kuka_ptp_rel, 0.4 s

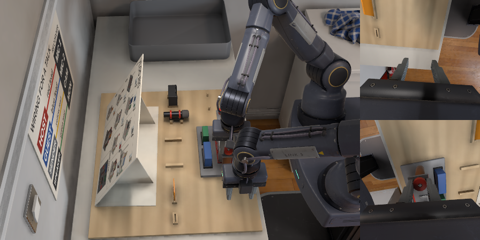R joints -13 43 29 102 -42 61 -19, 401 7 134, 0 -1 -100, 99 -10 0, 28. L joints -3 15 6 110 -24 61 -68, 399 206 199, 0 0 -100, -100 0 0, 50. Torso joints 514. Base. Camera 596 826 1263, -3 -64 -77, -100 5 0

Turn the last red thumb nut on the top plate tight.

R: PTP_REL {A1 -8.23, A2 -2.22, A3 -11.77, A4 -0.13, A5 8.53, A6 -3.93, A7 44.88}
R: GRIP(0.1)
L: PTP_REL {A1 0.00, A2 0.06, A3 -0.01, A4 -0.05, A5 0.00, A6 0.01, A7 0.00}
